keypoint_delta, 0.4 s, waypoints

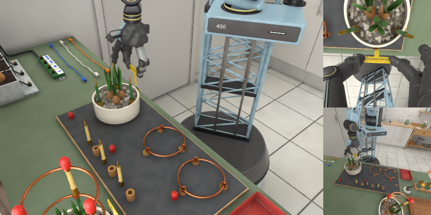R -106 510 884, -4 100 -1, -60 -1 80, 50, tips 0 -38 176, 30 95 177, 0 35 178, -30 95 176. Camera 684, -1 62 78, 100 1 0

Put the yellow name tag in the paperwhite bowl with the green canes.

R500506500491500512509500488t500513497i500500500m500480495r500500500
